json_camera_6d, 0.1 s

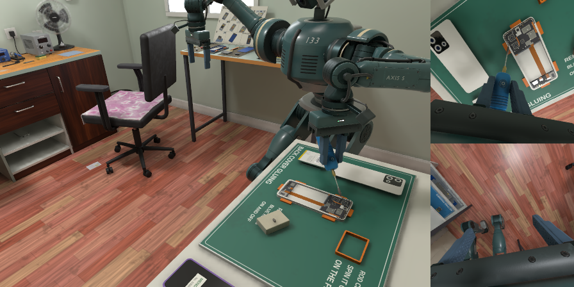R -62 -319 1172, 5 87 49, -54 -39 75, 110. L 286 36 734, 7 91 41, -99 12 -11, 29. Base. Camera 492, -5 -87 -49
{"right": {"position": [-0.062, -0.319, 1.172], "rotation": [-0.841, 0.304, -0.447, -0.538, -0.391, 0.747], "gripper": 0.110}, "left": {"position": [0.286, 0.036, 0.734], "rotation": [0.151, 0.397, -0.905, -0.986, 0.121, -0.111], "gripper": 0.029}, "base": [0.000, 0.000, 0.000]}

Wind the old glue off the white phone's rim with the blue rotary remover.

{"right": {"position": [-0.062, -0.319, 1.172], "rotation": [-0.842, 0.303, -0.447, -0.538, -0.391, 0.747], "gripper": 0.110}, "left": {"position": [0.287, 0.037, 0.733], "rotation": [0.152, 0.401, -0.903, -0.986, 0.123, -0.111], "gripper": 0.000}, "base": [0.000, 0.000, 0.000]}
